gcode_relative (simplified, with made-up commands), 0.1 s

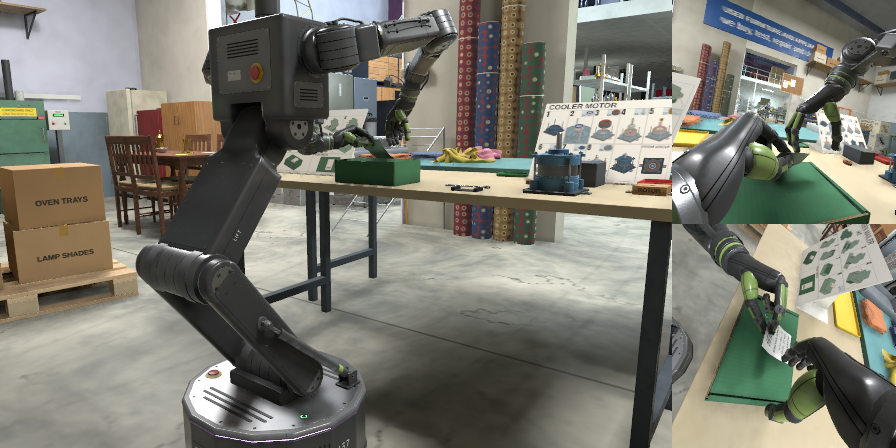R 553 -54 928, -6 -20 -98, 30 93 -21, 70, tips 15 5 124, 21 89 125, 4 90 125, -12 90 121, -28 92 108. L 513 31 919, 42 -83 -37, -80 -15 -58, 0, tips 16 -41 124, 17 -53 125, 6 -44 65, -10 -42 58, -22 -41 52. Base. Camera -943 -1033 968, 75 63 -18, 64 -77 -1

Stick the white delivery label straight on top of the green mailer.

T1 G91 G1 X0.2 Y10.9 Z-3.9
T2 G91 G1 X-2.4 Y-0.2 Z-6.6 A0.0 B1.0 C0.0 S0.5
